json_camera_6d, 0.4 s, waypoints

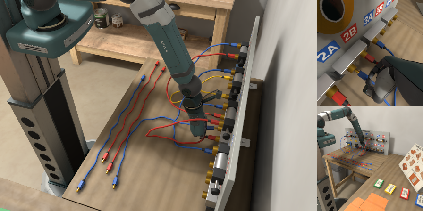R 177 90 1073, 39 21 90, -17 97 -15, 0, tips 18 35 107, 19 50 108, 6 45 62. Base. Camera 874, 0 -71 -71
{"arm": {"position": [0.177, 0.090, 1.073], "rotation": [0.906, 0.094, -0.412, -0.169, 0.974, -0.151], "gripper": 0.000, "thumb": [0.018, 0.035, 0.107], "index": [0.019, 0.050, 0.108], "middle": [0.006, 0.045, 0.062]}, "base": [0.000, 0.000, 0.000]}

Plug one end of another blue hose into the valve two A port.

{"arm": {"position": [0.173, 0.086, 1.077], "rotation": [0.913, 0.081, -0.400, -0.154, 0.976, -0.154], "gripper": 0.000, "thumb": [0.022, 0.060, 0.089], "index": [0.025, 0.027, 0.087], "middle": [0.006, 0.045, 0.062]}, "base": [0.000, 0.000, 0.000]}
